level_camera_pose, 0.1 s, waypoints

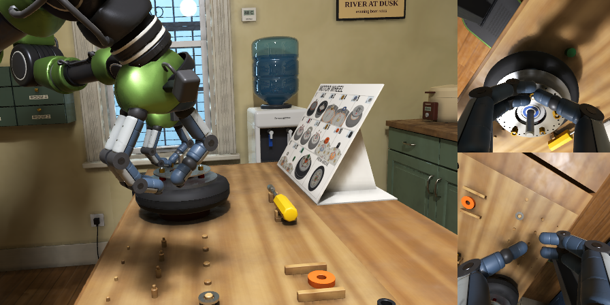R -76 115 414, 0 100 0, -81 0 -59, 16, tips 0 -17 130, 12 16 131, -12 16 131. L -138 176 820, 0 100 0, 74 0 67, 0, tips 0 8 128, 12 -5 129, -12 -11 131. Base. Camera 284, -1 18 98, 100 4 0
R481529353500600500419500441016t500500500i500500500m500500500 L465544455500600500574500567000t500500500i500500500m500500500 B500500500

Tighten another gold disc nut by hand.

R481529354500600501420500440016t500501500 L465546455500600500575500566000t500498499i500501500m500505498
